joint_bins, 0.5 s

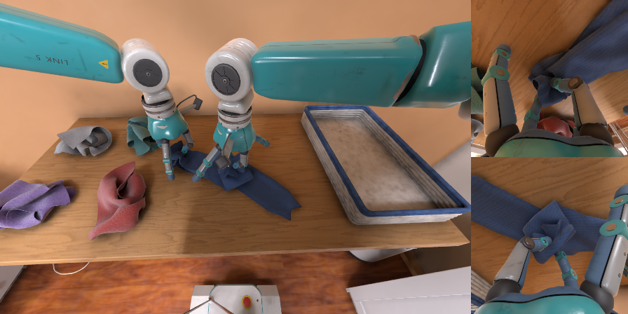R joints 55 8 -69 71 54 -83 37, 415 2 42, 1 0 -100, 84 54 1, 2, tips 0 -5 121, 98 0 107, 0 11 123, -98 0 107. L joints 61 32 -84 79 -109 67 -27, 459 151 32, 1 -1 -100, 1 -100 1, 2, tips 0 10 122, 75 0 122, 0 -6 123, -75 0 122. Torso joints 632. Base. Head 0 48. Camera 155 0 354, 67 0 -74, 0 -100 0

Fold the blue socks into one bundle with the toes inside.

129 120 126 108 129 136 112 0 128 128 128 128 128 128 128 128 128 128 128 128 128 128 128 128 128 128 128 0 128 128 128 128 128 128 128 128 128 128 128 128 128 128 128 128 128 128
